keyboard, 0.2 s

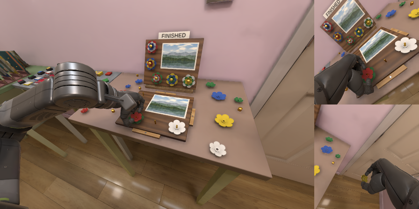R 362 145 167, 0 100 0, 52 0 85, 10, tips 15 30 124, 15 66 125, 7 44 70, -10 41 63, -21 40 57. L -107 300 272, 0 100 0, -44 0 -90, 19, tips 17 -22 107, 17 -68 108, 6 -43 73, -9 -40 65, -22 -39 59. Base. Head 20 26. Camera 1171, -7 67 74, 99 10 0

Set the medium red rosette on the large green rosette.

R> x2 L> a1 r2 w1 z8 thumb -2 6 0 index -1 -7 0
